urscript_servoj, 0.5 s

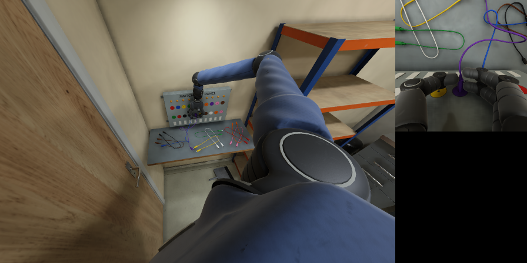R joints 90 65 -115 80 -61 5 53, 761 -673 153, 8 3 -100, 60 80 7, 7, tips 0 -16 158, 15 11 159, -15 15 159. Torso joints 917. Base. Head -44 46. Camera 113 -66 913, 49 -48 -73, -70 -72 0
servoj([1.5729, 1.1272, -2.0048, 1.3878, -1.0620, 0.0804, 0.9287])
rq_move(244)
set_thumb([0.000, -0.016, 0.158])
set_index([0.015, 0.011, 0.159])
set_middle([-0.015, 0.015, 0.159])
set_torso([0.917])
set_base([0.000, 0.000, 0.0000])
set_head([-0.7722, 0.8086])

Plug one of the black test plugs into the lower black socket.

servoj([1.6315, 1.1495, -2.0163, 1.4803, -1.1025, 0.0617, 0.9774])
rq_move(204)
set_thumb([0.000, -0.027, 0.158])
set_index([0.015, 0.026, 0.159])
set_middle([-0.015, 0.026, 0.160])
set_torso([0.915])
